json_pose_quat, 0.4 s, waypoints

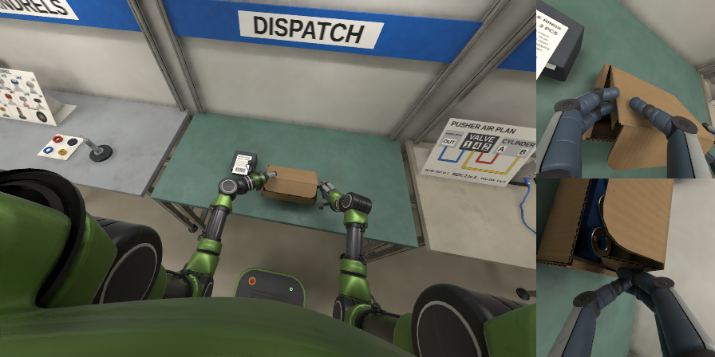R 565 -143 972, 75 52 -42, 34 24 91, 0, tips 0 3 141, 12 -3 143, -12 1 144. L 568 102 1000, 72 -27 -64, 9 -88 47, 15, tips 0 14 139, 12 -16 143, -12 -21 144. Base. Camera 98 13 1779, 49 9 -86, 19 -98 0
{"right": {"position": [0.565, -0.143, 0.972], "rotation": [0.250, 0.390, 0.748, 0.475], "gripper": 0.000, "thumb": [0.000, 0.003, 0.141], "index": [0.012, -0.003, 0.143], "middle": [-0.012, 0.001, 0.144]}, "left": {"position": [0.568, 0.102, 1.000], "rotation": [0.208, 0.896, 0.134, 0.369], "gripper": 0.015, "thumb": [0.000, 0.014, 0.139], "index": [0.012, -0.016, 0.143], "middle": [-0.012, -0.021, 0.144]}, "base": [0.000, 0.000, 0.000]}

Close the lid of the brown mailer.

{"right": {"position": [0.537, -0.159, 0.974], "rotation": [0.256, 0.400, 0.743, 0.472], "thumb": [0.000, 0.023, 0.126], "index": [0.012, -0.020, 0.133], "middle": [-0.012, -0.015, 0.135]}, "left": {"position": [0.557, 0.103, 0.981], "rotation": [0.238, 0.870, 0.139, 0.409], "gripper": 0.035, "thumb": [0.000, 0.031, 0.145], "index": [0.012, -0.030, 0.146], "middle": [-0.012, -0.030, 0.146]}}
